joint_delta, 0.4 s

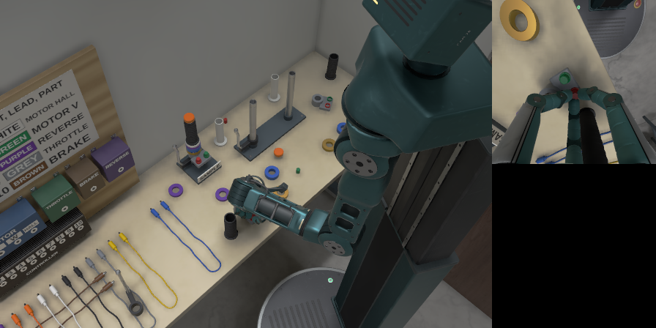R joints 43 -6 96 -40 -84 -99, 232 -239 38, 0 0 -100, 54 84 0, 5, tips 0 -11 151, 13 8 152, -5 3 149. Torso joints 811. Base. Camera 418 460 1338, -14 -56 -82, -97 25 -1

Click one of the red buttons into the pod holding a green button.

R500501489499508507495t500499500i501500500m499500500 B500500500
